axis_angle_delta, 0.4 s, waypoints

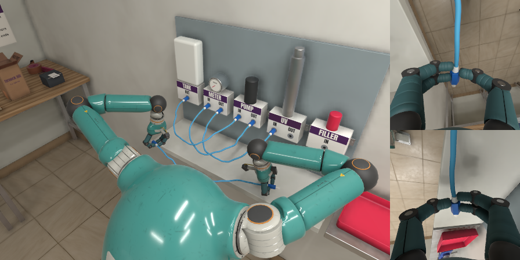R 401 -137 55, 26 -18 -95, 95 25 21, 10, tips 0 -15 129, 12 10 130, -12 14 130. L 326 386 86, -5 17 -98, -95 28 10, 9, tips 0 15 129, 12 -9 130, -12 -14 131. Base. Camera -337 -351 902, 63 48 -60, 58 -82 -5

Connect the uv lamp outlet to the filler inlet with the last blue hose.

right position: 1.9 -1.1 2.1; rotation: 0.01 -0.28 0.96 14.6; gripper: 0.0; thumb: 0.0 1.2 -0.7; index: 0.0 -1.0 -0.5; middle: 0.0 -1.1 -0.5
left position: -2.1 -8.1 4.8; rotation: -0.29 0.45 -0.85 15.4; gripper: 0.0; thumb: 0.0 -1.7 -1.1; index: 0.0 1.5 -0.9; middle: 0.0 1.5 -0.9
